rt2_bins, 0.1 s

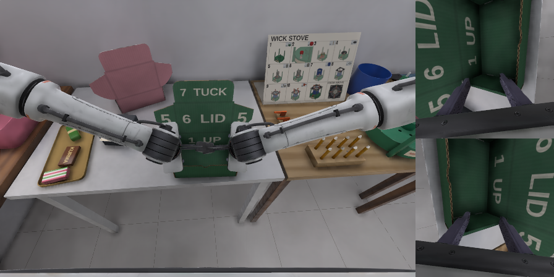R 498 -84 72, 57 0 -82, 82 -9 57, 73. L 491 101 74, 55 3 -83, -82 -14 -55, 74. Base. Head 0 52. Camera 140 0 571, 63 0 -78, 0 -100 0

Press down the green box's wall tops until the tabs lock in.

0 128 128 128 128 128 128 110 128 128 128 128 128 128 109 128 128 128 128 128
